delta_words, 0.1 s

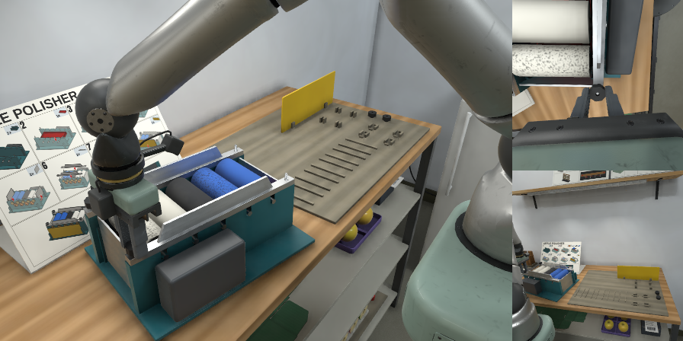R -189 438 506, 0 100 0, 73 0 -69, 25. Base. Camera 1408, 0 52 86, 100 0 0

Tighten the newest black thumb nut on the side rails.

R away 1 cw 1 close 25
